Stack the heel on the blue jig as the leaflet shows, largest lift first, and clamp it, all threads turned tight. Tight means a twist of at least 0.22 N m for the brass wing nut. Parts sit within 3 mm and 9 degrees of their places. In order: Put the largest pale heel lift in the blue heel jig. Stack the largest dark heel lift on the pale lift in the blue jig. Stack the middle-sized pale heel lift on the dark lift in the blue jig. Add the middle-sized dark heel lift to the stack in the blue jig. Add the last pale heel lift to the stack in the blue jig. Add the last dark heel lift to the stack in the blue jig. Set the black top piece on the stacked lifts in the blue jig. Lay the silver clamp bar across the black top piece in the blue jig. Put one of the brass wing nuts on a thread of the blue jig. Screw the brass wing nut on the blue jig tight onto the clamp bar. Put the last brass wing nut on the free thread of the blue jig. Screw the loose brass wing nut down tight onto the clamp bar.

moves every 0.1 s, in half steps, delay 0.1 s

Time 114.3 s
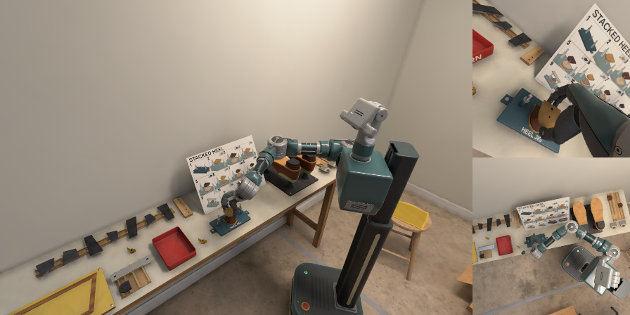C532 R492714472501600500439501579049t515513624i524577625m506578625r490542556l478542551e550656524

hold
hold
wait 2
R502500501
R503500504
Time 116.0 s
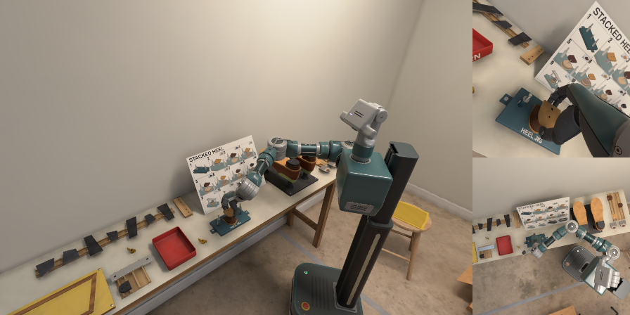C532 R492715473500600499439500579049t516513624i524577625m506578625r490543556l478542551e550658525

R502514501
R502510501502502501500
R503508499t500512499
R503506499
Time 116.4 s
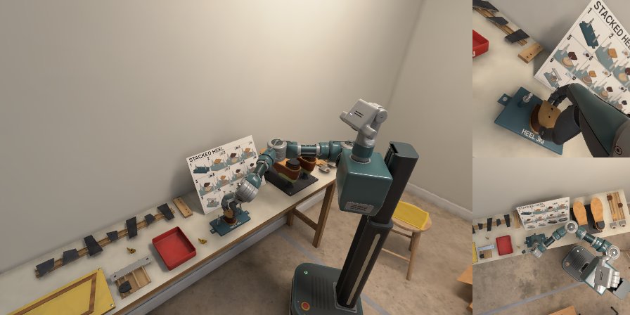C532 R492718474500600500442500581049t516513624i524577625m506578625r490543556l478542551e550660524

R501504498
hold
hold
hold
R503506499
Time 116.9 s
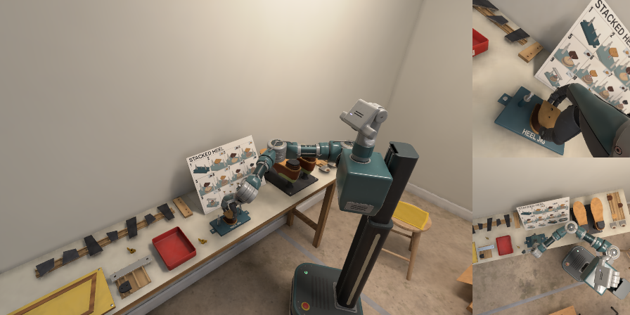C532 R492718474500600500442500581049t516513624i524577625m506577625r490543556l478542551e550661524

R503516499
R503522499
R501520498
R503514499
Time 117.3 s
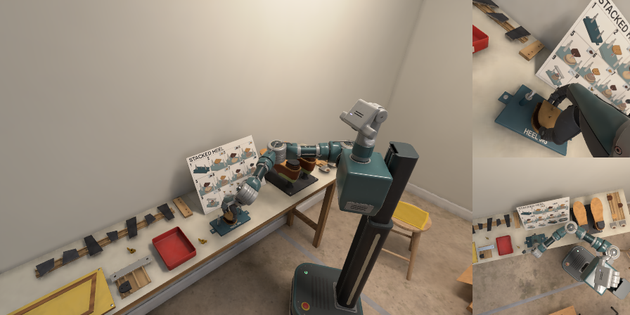C532 R492722474500600500442500581049t516513624i524577625m506577625r490543556l478542551e550662523

R503510499
Rt499513498i499494499
hold
hold
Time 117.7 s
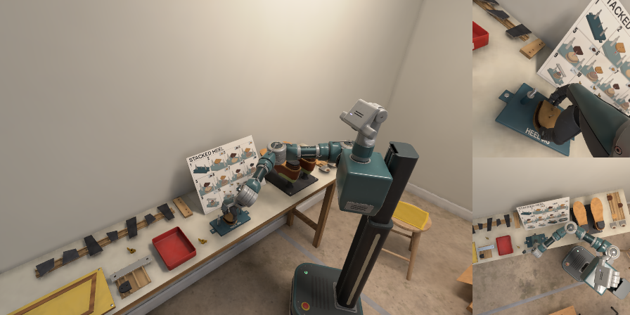C532 R492723474500600500442500581049t515513624i524577625m506578625r490543556l478542551e550664523

Rt500510499i500495499m500496499
Rt501503500i500498500m500498500
Rt501499500i500501500m500501500
Rt500499500i500501500m500501500
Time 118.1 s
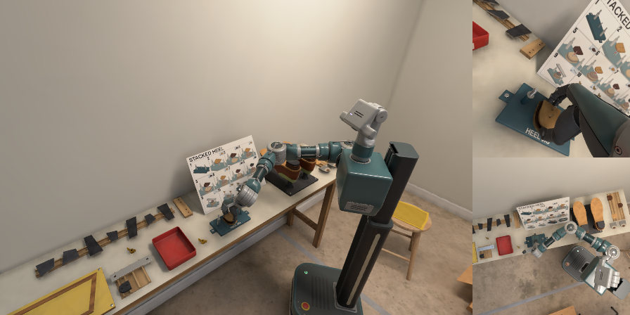C532 R492723473500600500442500581050t515512624i524578625m506578626r490543556l478542551e550664523

Rt500498500i500502500m500502500
Rt500498500i500502500m500502500
Rt500496500i500505500m500506500r500499501l500499501
Rt500498500i500505500r500499502l500500503
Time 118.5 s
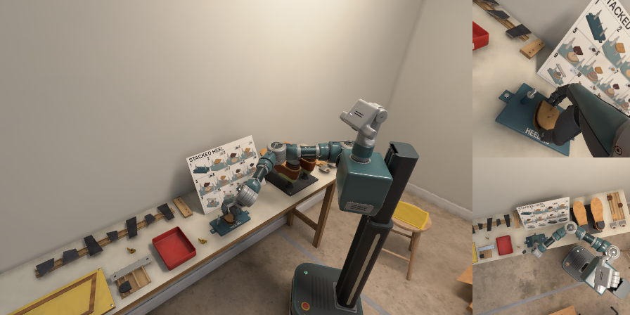C532 R492723473500600500442500581055t515510624i524580625m506580626r490543556l478542551e550664523

Rr500498506l500499503
Rr500499504l501498506
R503496499
R503484499r500498503l500500503
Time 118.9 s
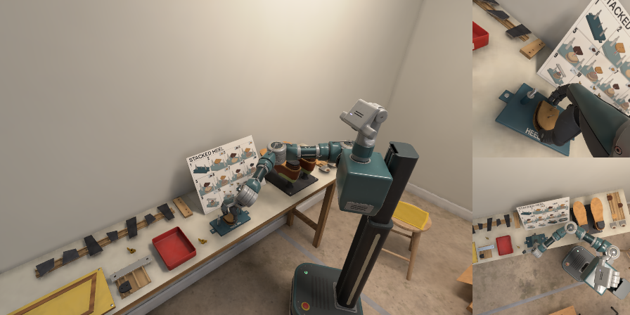C532 R492723474500600500442500581061t515508624i524584625m506585626r490541561l478540556e550664523

R502466501r500498503l500500502
R504434506501496498500e499460511
R507408517504492495500r500500502
R513392542512480493500l501500501
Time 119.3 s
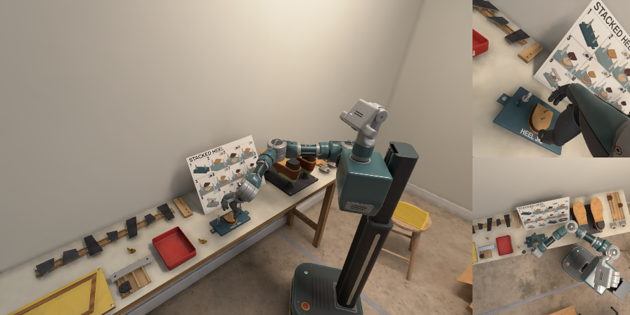C532 R492714474501600501440500580061t515508624i524584625m506585626r490539564l478539559e550660524

R520400565519468487500r500501501
R527418586526458483500r500501501e525434578
R533442598530452483500r500501501e532444586
R538458602535448488500e543448596
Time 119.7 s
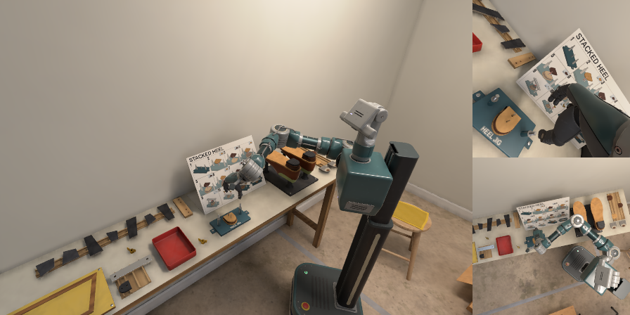C532 R497696489507598516423495564061t515508624i524584625m506585626r490540565l479539560e553647536

R539462603536446490500
R541464604537446493500
R541464604536448495500
R542466607537450498500e581468599
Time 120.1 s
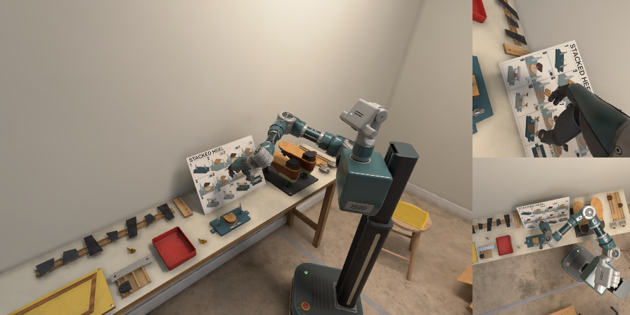C532 R505688511502591542405489529061t515508624i524584625m506585626r490540566l479539560e563637555

R546466608536452499500e596474601
R551470611535456501500e611484602
R555470613532458502500e627500601
R557474614532462502500e640516596
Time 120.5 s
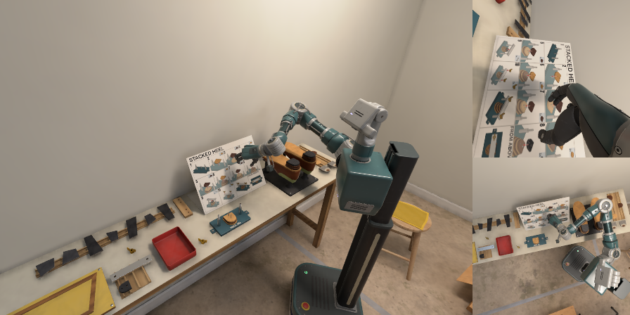C532 R514681534485578561401486494061t515508624i524584625m506585626r490540566l479539560e582632576

R558476614530466501500e654530587
R563482614529470500500e663546571
R566484616527476500500e672562558
R571490616522480500500e677576538
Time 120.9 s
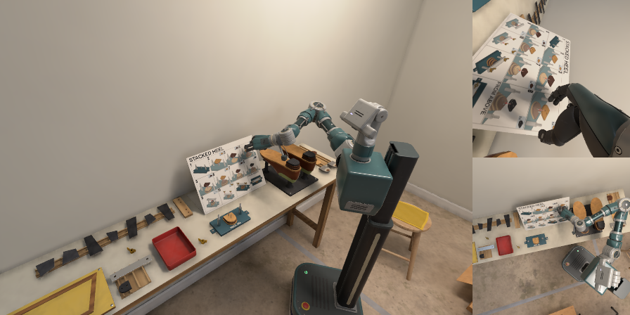C532 R525676558469564570406489468061t515508624i524584625m506585626r490540566l479539560e612637593

R573496617517484497500
R578506615507488495500
R579514613500492491500
R582522610492496489500
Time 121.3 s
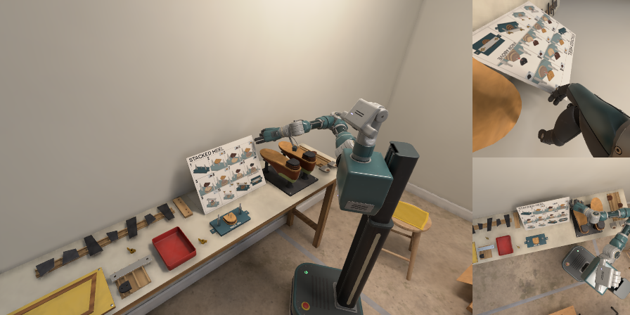C532 R540676582463558572410494458061t515508624i524584625m506585626r490540566l479539560e647654597

R581528608486500487500
R586534603479500483500e587562457
R588538598476498482500e568548459
R591542592470496479500e552540465
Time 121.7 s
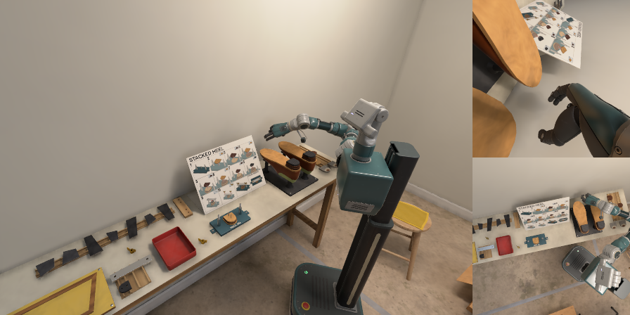C532 R557683603468569564410498457061t515508624i524584625m506585626r490540566l479539560e670669589

R594546587466494479500e540526472
R594548582464490478500e524516483
R593552578462488477500e511508492
R593552575459486474500e493494505
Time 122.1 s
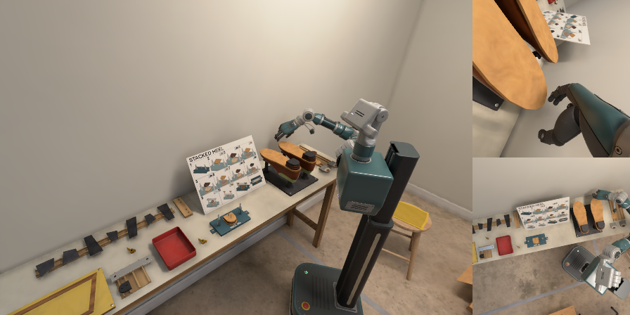C532 R577693620476586544412500453061t515508624i524584625m506585626r490540566l479539560e678675583

R594554572457486473500e479484516
R592556568460486472500
R585560563464488474500
R572566554469490476500
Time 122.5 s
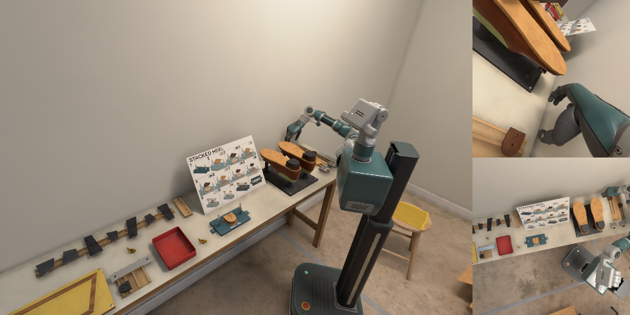C532 R596705634489598516417500444061t515508624i524584625m506585626r490540566l479539560e676673585

R557570543476492480500
R534558525486494487500
R517542510
R504522500
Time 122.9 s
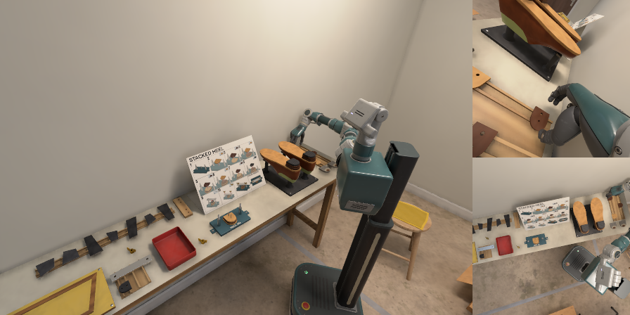C532 R606718641500600500420500440061t515508624i524584625m506585626r490540566l479539560e668667590

hold
hold
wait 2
R502498496
R501498494
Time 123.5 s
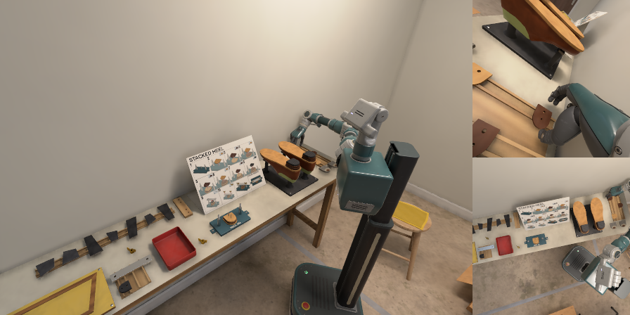C532 R606720641500600501420500440061t515508624i524584625m506585626r490540566l479539560e667667591

hold
hold
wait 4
R499514497500498500500
R497530496
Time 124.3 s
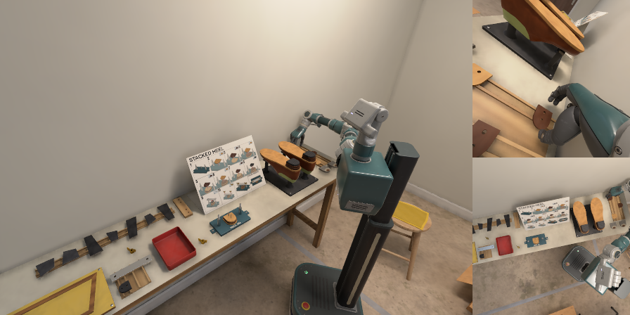C532 R606720641500600501420500440061t515508624i524584625m506585626r490540566l479539560e668667591

R499536497500498500500
R502532496
R502522496
R502514496
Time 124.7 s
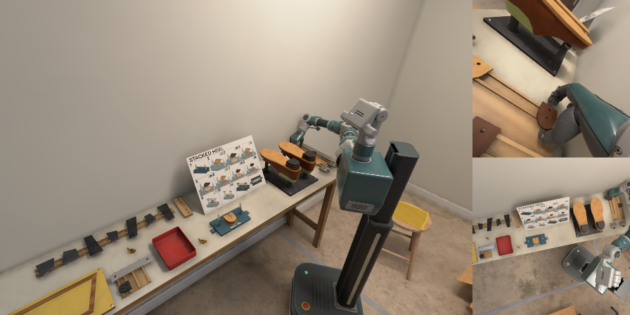C532 R606727641500600500421500439061t515508624i524584625m506585626r490540566l479539560e666667591

hold
hold
hold
R500498496t500506500i500495500m500495499
hold
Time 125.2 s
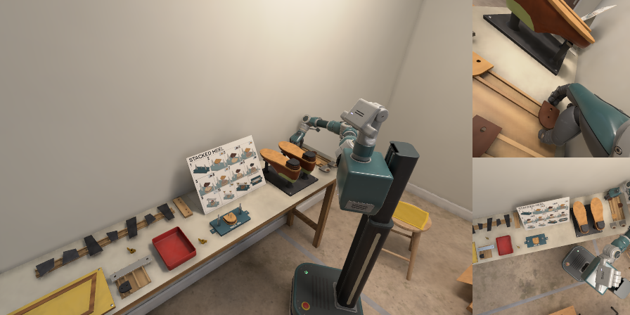C532 R606728641500600500421500439061t515508624i524584625m506585626r490540566l479539560e666667591

Ri500495500m500495500
Rt500504500i500495500m500496500
Rt500504500i500495500m500496500
Rt500504500i500495500m500495500
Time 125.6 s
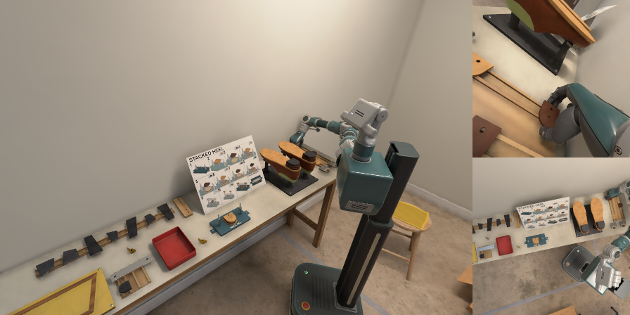C532 R606729641500600500421500439049t515514624i524578625m506579625r490540566l479539560e666667591

Rt500499500i500501500m500495500
Rt500503500i500499500m500499500
Rt500508500i499497500m500499500r500500498l500500498
Rt501514499i499494500m500497499r500500497
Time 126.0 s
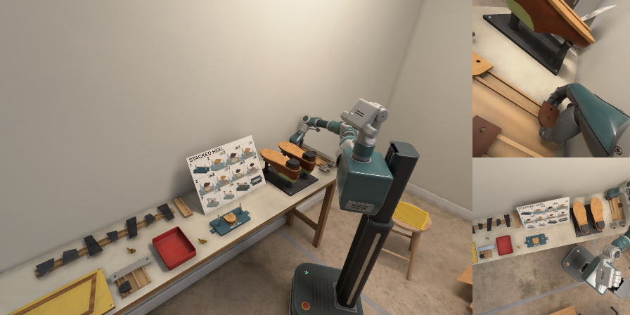C532 R606729641500600500421500439048t515513624i524577625m506577625r490540566l479539560e666667591

R502490496l501500497
R500474496t501513498i500493499m500493498r500500497
R494446490501500503500r500500497l501501498e506508496
R485414484504502506500i500492499l500500498
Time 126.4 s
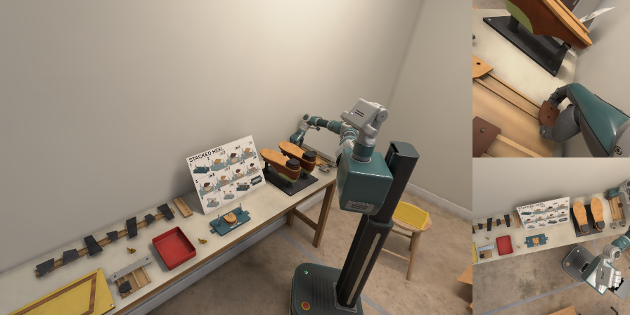C532 R606725641500600501421500439046t515516625i524577626m506577625r490540562l479539556e666667591

R470394470511508514500i499493499m500494499r500500497l500500498
R450390452518514522500
R431400436525518527500r500501497l500501498e545532471
R418416425531520533500e542540467
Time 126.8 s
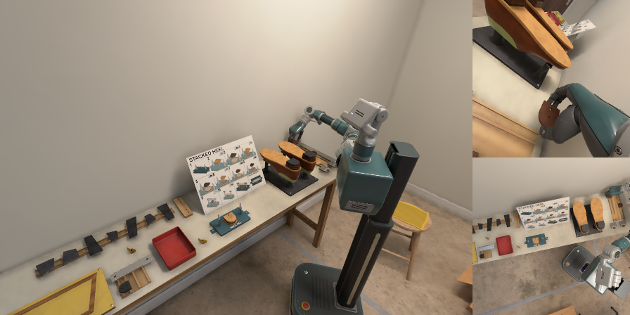C532 R598705635489599510417497444046t515516624i524576626m506577625r490540559l479540554e673671587

R411430422534520536500e534538470
R408436418536520537500r500501499l500501498e527528475
R406438415535520534500e513514486
R404440414535518530500e500502500
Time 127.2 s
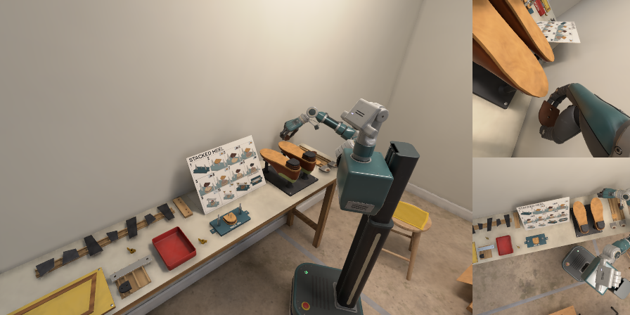C532 R579690620470588536412489455046t515516624i524576626m506577625r490541557l478541552e680677582

R403440411533514529500r500501499e482490514
R401442410532510526500e469476527
R402442409528506525500e449466538
R402444409525502523500r499501499e428456543
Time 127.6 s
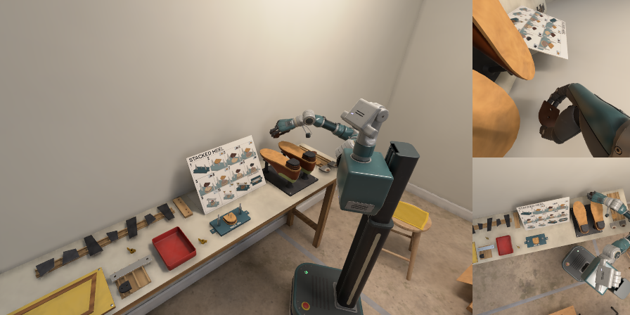C532 R559677604460571558410482460046t515516624i524576626m506577625r490542556l478542551e677675584

R403446407519500520500e416444546
R403450402515498516500
R405460397507500512500
R410470391500502509500
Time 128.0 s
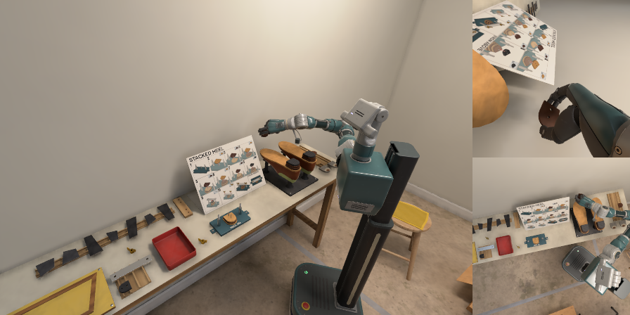C532 R539667586452558566413476457046t515516624i524576626m506577625r490543556l478542551e660663594

R417484382490506506500
R424494377483512503500e348402494
R431506376476518500500e340406472
R439516373470522497500e338420454
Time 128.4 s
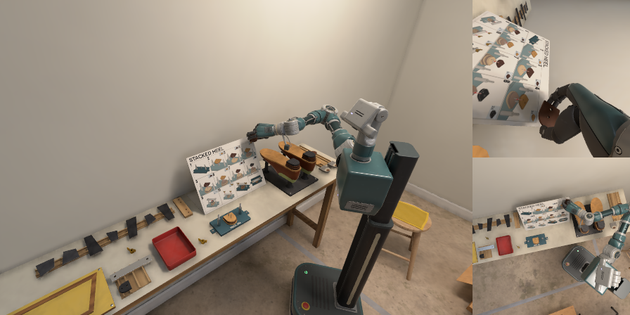C532 R522664563454562564411471464046t515516624i524576626m506577625r490543556l478542551e631644597

R443526373467526495500e340440437
R450532374466532493500e341454420
R453538376467536491500e349472408
R456542375467540491500e359488397
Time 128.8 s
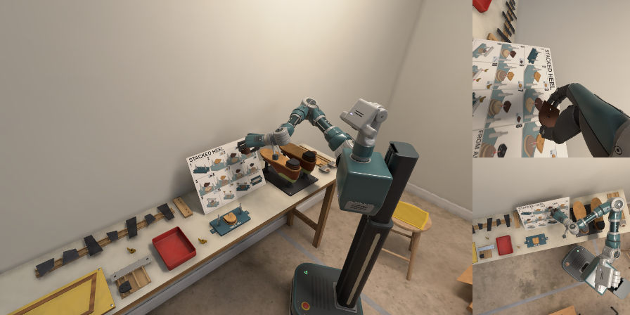C532 R511671538469577555405469489046t515516624i524576626m506577625r490543556l478542551e598630585

R459546378466544493500e371506389
R462546380466546493500e387520388
R466548382465548494500e402532389
R467550384465548494500e416540389
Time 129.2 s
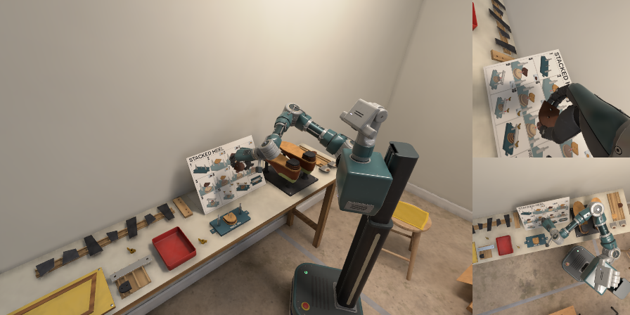C532 R503681513489590541406477525046t515516624i524576626m506577625r490543556l478542551e572629564

R469552385464548496500e429548393
R469554388462550500500e441554396
R474560392465548503500e454556402
R476566402469544505500
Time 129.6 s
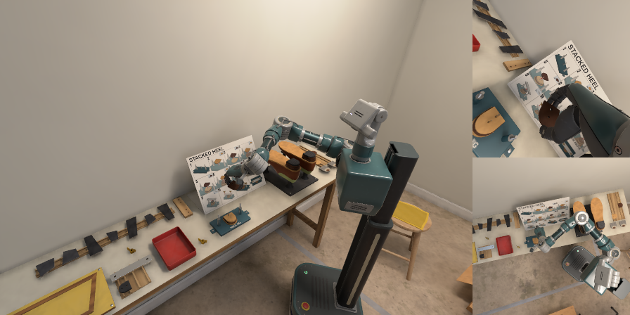C532 R496692490502598518421490560046t515516624i524576626m506577625r490543556l478542551e556638542

R482574418475536506500
R487584438480526506500
R493578463487516505500
R497562483494508504500
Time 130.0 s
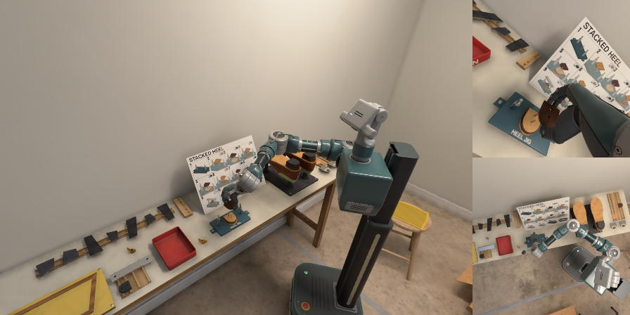C532 R492708474501600501437500578046t515516624i524576626m506577625r490543556l478542551e550651526

R501536494
hold
hold
R502498501
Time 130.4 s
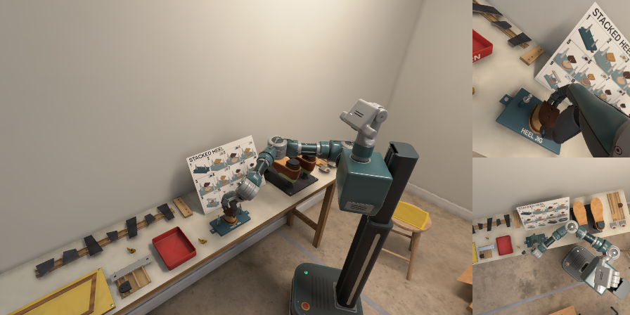C532 R492715473500600500439500579046t515516624i524576626m506577625r490543556l478542551e550657524

hold
hold
hold
R502500501
R504500502
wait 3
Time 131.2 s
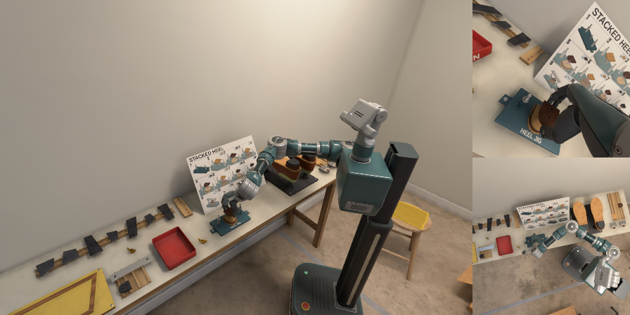C532 R492715473500600500439500579046t515516624i524576626m506577625r490543556l478542551e550657525

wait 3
R502506501500502500500
R501514503
R502516501e499522497
R502510501e499524497
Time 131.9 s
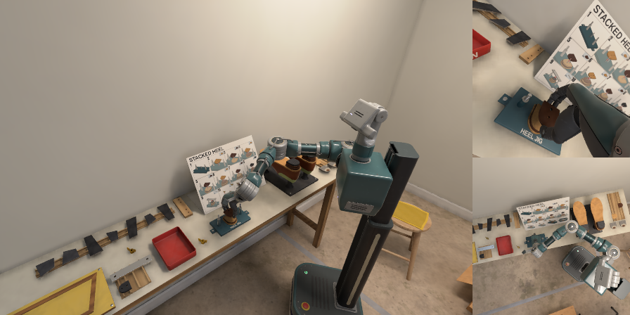C532 R492717474500600500439500580046t515516624i524576626m506577625r490543556l478542551e550658525

R503506499
R503504499
R503506499
hold
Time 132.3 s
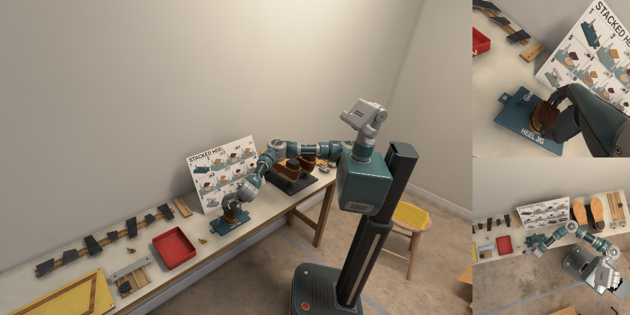C532 R492718474500600500440500580046t515516624i524576626m506577625r490543556l478542551e550661525

hold
R503510499
R503520499
R503522499
R501512498
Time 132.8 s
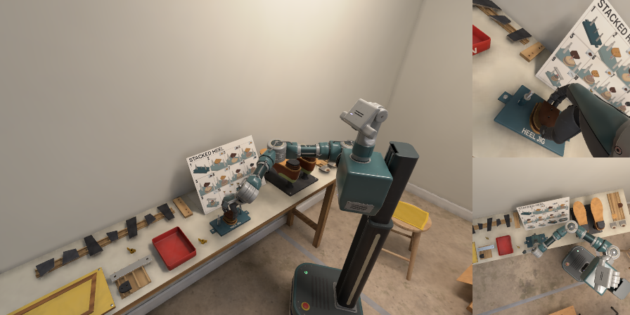C532 R492721474500600500439500580046t515516624i524576626m506577625r490543556l478542551e550663525

hold
hold
hold
Rt500506499i500497499m500497499
Rt500501500i500499500m500499500
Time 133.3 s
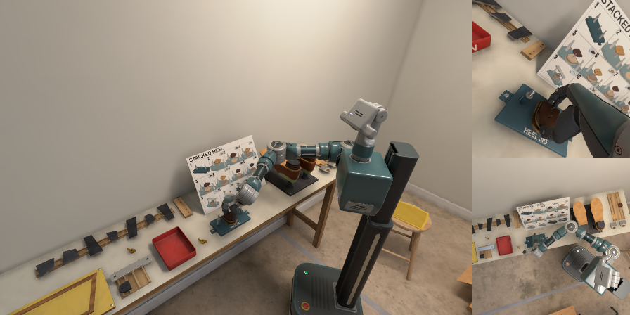C532 R492722474500600500439500580046t515516624i524576626m506577625r490543556l478542551e550663525

Rt500499500i500501500m500501500
Rt500499500i500502500m500502500
Rt500498500i500502500m500502500
Rt500497500i500503500m500503500
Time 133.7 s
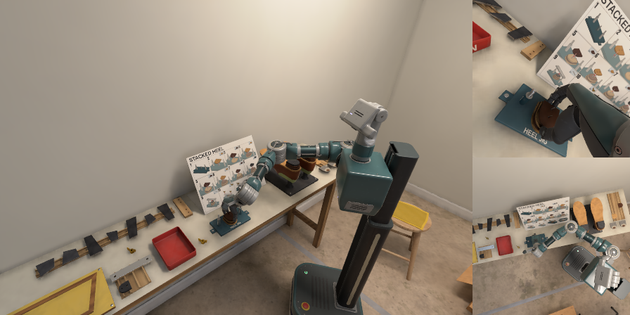C532 R492722474500600500439500580050t515514624i524578625m506579625r490543556l478542551e550663525

Rt500496500i500505500m500504500r500500503l501498502
Ri500504500r500499504l501497503
Rt500499500r500498507l500499504
Rl500499503
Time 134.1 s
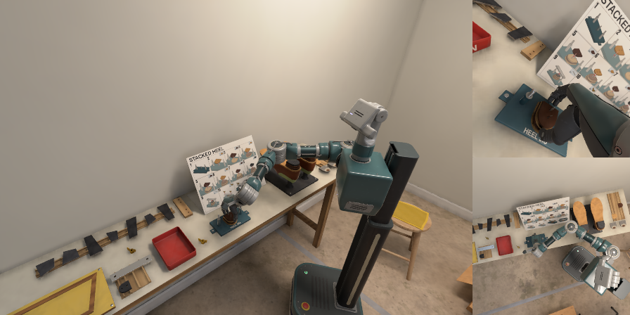C532 R492722474500600500439500580058t515510624i524583625m506583625r490542559l479539553e550663525

R503492499r500500504
R503476499r500500502l501500502
R503448504502498501500r500500502l501500502
R506416512504494500500
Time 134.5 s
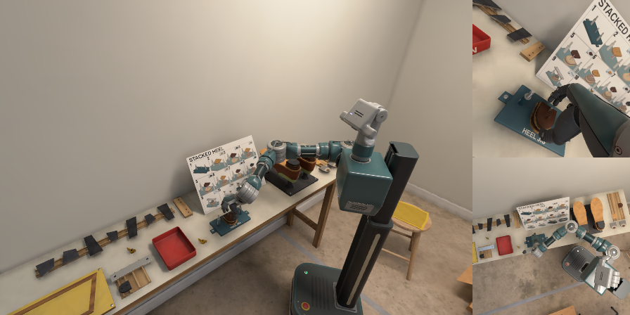C532 R492719474500600500439500580058t515510624i524583625m506583625r490541564l478539557e550662525

R515394529511484501500r500500502l500500502e507432537
R524386551516472503500
R532396573522462506500l500500502
R537410589526454510500
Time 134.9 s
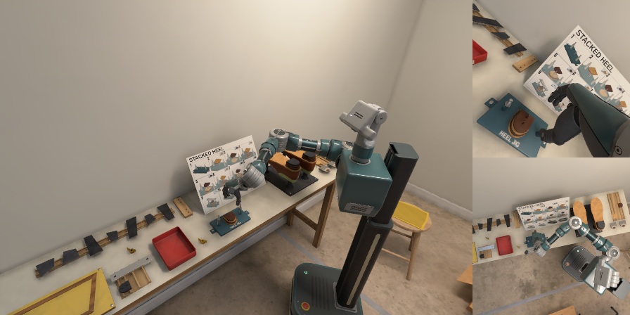C532 R495698482497600508429492570058t515510624i524583625m506583625r490541566l478539559e552650532

R543428596529450514500r500499500
R546434599528448516500e571448625
R546436602527448517500e589454629
R548438603524448518500e608470631
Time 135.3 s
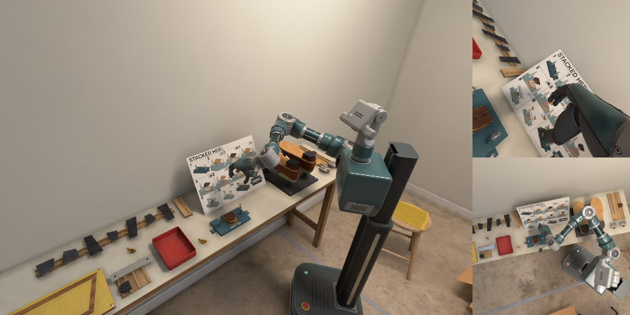C532 R503683502482595524412473539058t515510624i524583625m506583625r490540566l478539560e563639555

R550442604524450520500e628488630
R551440606523454522500e650504627
R555442608523458522500e667522615
R557444612522462524500e682540596
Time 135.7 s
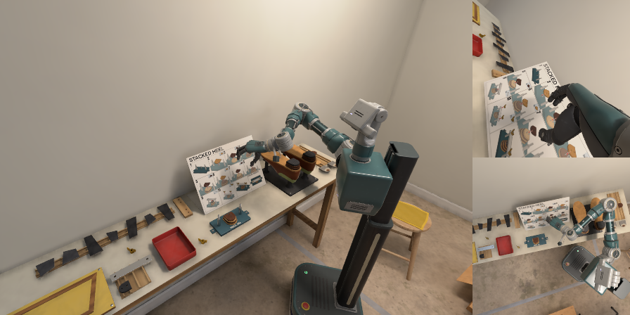C532 R512671524459586529410456502058t515510624i524583625m506583625r490540566l478539560e588635581

R559448613522468524500e694552577
R561452613522474524500
R565456615525480523500
R569462615525488521500
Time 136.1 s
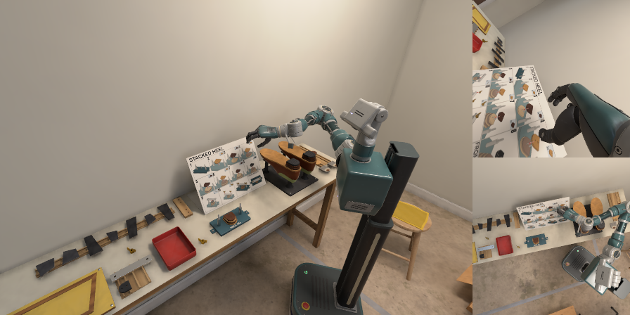C532 R524660547439573531421444475058t515510624i524583625m506583625r490540566l478539560e625644597

R574470613523494518500
R581478610521498512500
R589488605516502508500e644576454
R599500598513506502500
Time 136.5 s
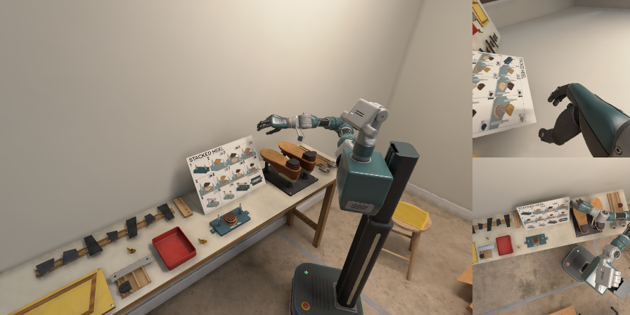C532 R539654570430560539428441463058t515510624i524583625m506583625r490540566l478539560e658659595

R606514589508510493500
R611526578502514486500e615538426
R615538566498512481500e602532420
R615548555492508476500e590526419
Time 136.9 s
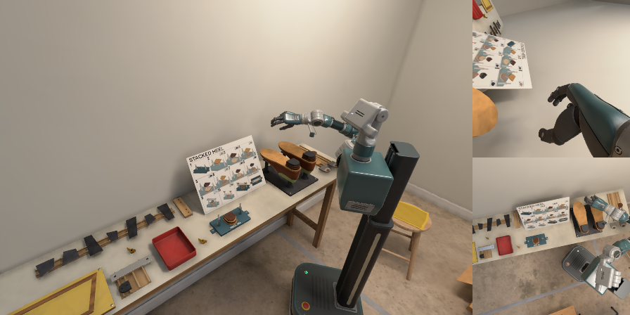C532 R561657588437562547423446466058t515510624i524583625m506583625r490540566l478539560e683670582

R616556549487502472500e576522421
R613562541484496468500e558524430
R610570535481488466500e540522444
R606574529477482465500e526518459
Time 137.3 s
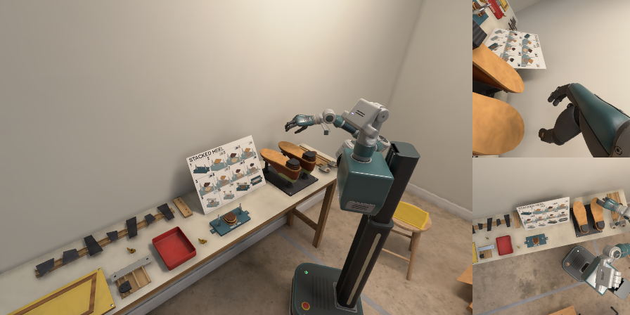C532 R585670597450577541413459471058t515510624i524583625m506583625r490540566l478539560e699675565

R603576525475478464500
R602580522476474462500
R600582519477472460500
R599584516478472458500
